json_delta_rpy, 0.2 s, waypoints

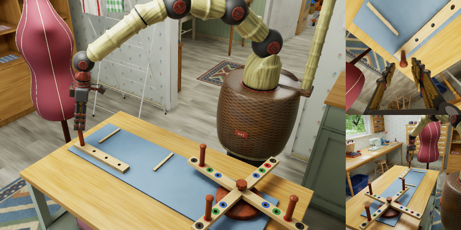R 593 -581 148, 16 -14 -98, 71 70 1, 46. Camera 1309 325 875, -72 -44 -54, -52 85 0

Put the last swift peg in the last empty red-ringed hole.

{"arm": {"position": {"x": 3.0, "y": -2.1, "z": -16.2}, "rotation": {"roll": -0.4, "pitch": -0.2, "yaw": 0.0}}}
